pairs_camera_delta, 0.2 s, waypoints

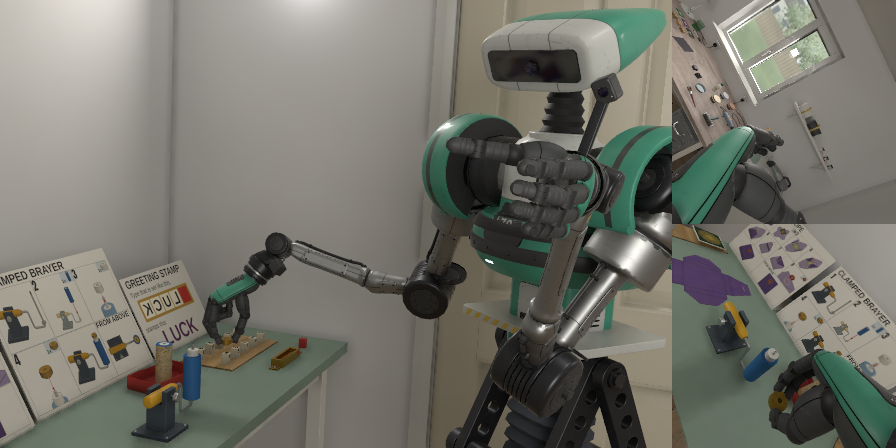R -230 237 1760, -7 99 14, -97 -4 -24, 17, tips 15 29 124, 24 62 125, 6 61 125, -9 40 58, -21 41 52. L 137 -56 738, -90 -14 -41, -36 -29 89, 96, tips 15 12 123, 21 -106 124, 4 -106 125, -13 -107 122, -28 -104 102. Base. Camera 658, 5 -99 -15

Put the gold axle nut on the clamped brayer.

R: position x=-11 y=-37 z=-17 rotation rx=+0.5 ry=-9.9 rz=-1.5 grip=-15 thumb thumb_x=+0 thumb_y=+13 thumb_z=-3 index index_x=-1 index_y=-7 index_z=-2 middle middle_x=+0 middle_y=-6 middle_z=-2 ring ring_x=-1 ring_y=+1 ring_z=-1 little little_x=+0 little_y=+0 little_z=+0 | L: position x=+0 y=+0 z=+0 | base forward=+0 left=+0 turn_left=+0.0
